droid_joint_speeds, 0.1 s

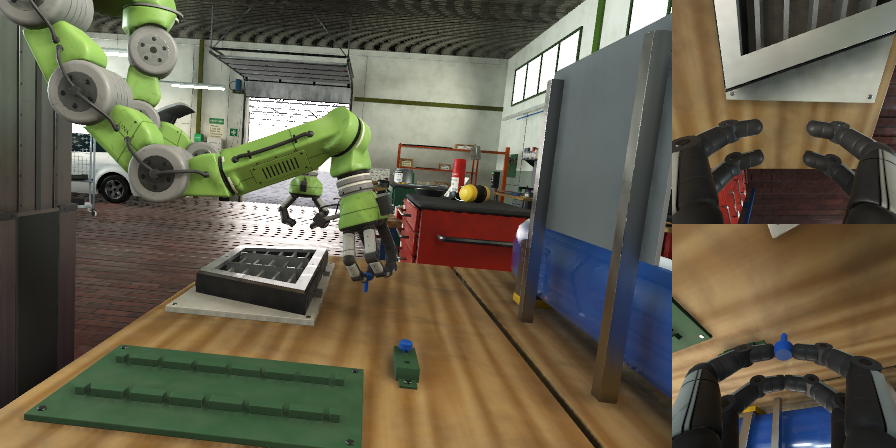R joints -5 28 6 79 132 116 74, 661 -185 100, 32 -13 -94, 35 94 -1, 14, tips 19 -15 130, 18 15 130, -18 6 130, -18 -6 130. L joints 26 -10 59 63 118 150 92, 453 384 100, -2 0 -100, -100 -1 2, 42, tips 18 29 130, 18 -29 131, -18 -29 131, -18 29 131. Torso joints 791. Base. Camera 633 -995 288, -6 99 -12, 99 7 8

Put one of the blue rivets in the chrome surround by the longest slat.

[-0.42, -0.21, 0.12, 0.21, -0.16, 0.26, -0.09, 1.00, 0.000, 0.000, 0.000, 0.000, 0.000, 0.000, 0.000, 0.000, 0.000, 0.000, 0.000, 0.000, 0.00, 0.00, 0.00, 0.00, 0.00, 0.00, 0.00, 0.67, 0.000, 0.000, 0.000, 0.000, 0.000, 0.000, 0.000, 0.000, 0.000, 0.000, 0.000, 0.000, 0.000, 0.000, 0.000, 0.00]
